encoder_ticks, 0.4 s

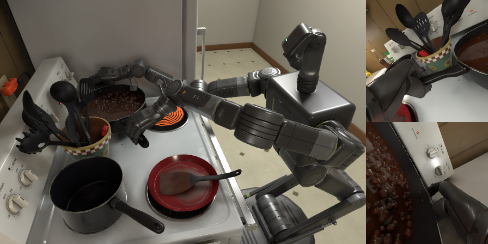R joints 79 20 -6 48 16 -44 -27, 826 -424 90, 57 -35 -75, 82 21 53, 34, tips 16 34 120, 25 84 126, 8 83 126, -10 43 56, -22 42 51. L joints 126 5 -111 77 64 -71 101, 670 -19 101, 34 -6 -94, -89 -34 -30, 0, tips 14 -39 122, 18 -54 124, 5 -47 121, -12 -49 121, -28 -59 109. Torso joints 188. Camera 623 646 655, -15 -78 -61, -98 19 0
2948,2277,1982,2593,2227,1547,1743,34,16,34,120,25,84,126,8,83,126,-10,43,56,-22,42,51,3484,2108,780,2919,2779,1235,3199,0,14,-39,122,18,-54,124,5,-47,121,-12,-49,121,-28,-59,109,188

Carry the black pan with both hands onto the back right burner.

3001,2258,1971,2492,2193,1596,1756,19,17,55,112,22,68,124,6,69,122,-10,43,56,-21,42,51,3468,2090,780,2874,2769,1241,3191,0,18,-64,112,19,-35,116,5,-44,120,-12,-46,119,-28,-54,108,189
